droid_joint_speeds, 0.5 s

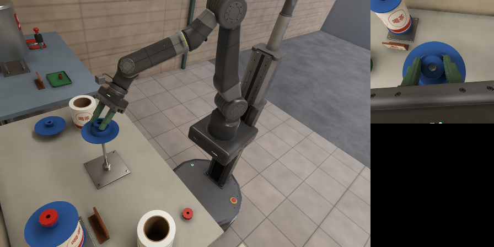R joints 24 27 86 37 34 125, 599 -214 280, 68 7 -73, 10 -99 0, 39. Torso joints 478. Base. Camera 858 360 855, -59 -44 -67, -69 71 14

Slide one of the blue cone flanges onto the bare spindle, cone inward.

[0.05, 0.25, 0.09, 0.43, -0.23, -0.53, 0.73, 0.000, 0.000, 0.000, 0.000]
